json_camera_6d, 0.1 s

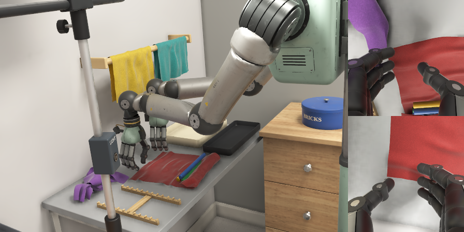R -49 114 1554, 9 95 30, -18 31 -93, 36, tips 0 -28 145, 23 26 147, 0 26 147, -23 26 147. L -134 170 1407, 10 95 30, 64 -29 71, 36, tips 0 28 145, 23 -26 147, 0 -26 147, -23 -26 147. Base. Camera 1393, -9 -95 -31
{"right": {"position": [-0.049, 0.114, 1.554], "rotation": [0.979, -0.030, -0.200, -0.181, 0.307, -0.934], "gripper": 0.036, "thumb": [0.000, -0.028, 0.145], "index": [0.023, 0.026, 0.147], "middle": [0.000, 0.026, 0.147], "ring": [-0.023, 0.026, 0.147]}, "left": {"position": [-0.134, 0.170, 1.407], "rotation": [-0.760, -0.125, 0.638, 0.643, -0.291, 0.708], "gripper": 0.036, "thumb": [0.000, 0.028, 0.145], "index": [0.023, -0.026, 0.147], "middle": [0.000, -0.026, 0.147], "ring": [-0.023, -0.026, 0.147]}, "base": [0.000, 0.000, 0.000]}

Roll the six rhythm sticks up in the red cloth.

{"right": {"position": [-0.053, 0.123, 1.554], "rotation": [0.946, -0.002, -0.324, -0.309, 0.298, -0.903], "gripper": 0.036, "thumb": [0.000, -0.028, 0.145], "index": [0.023, 0.026, 0.147], "middle": [0.000, 0.026, 0.147], "ring": [-0.023, 0.026, 0.147]}, "left": {"position": [-0.137, 0.178, 1.412], "rotation": [-0.850, -0.072, 0.521, 0.517, -0.298, 0.802], "gripper": 0.036, "thumb": [0.000, 0.028, 0.145], "index": [0.023, -0.025, 0.147], "middle": [0.000, -0.025, 0.146], "ring": [-0.023, -0.026, 0.147]}, "base": [0.000, 0.000, 0.000]}
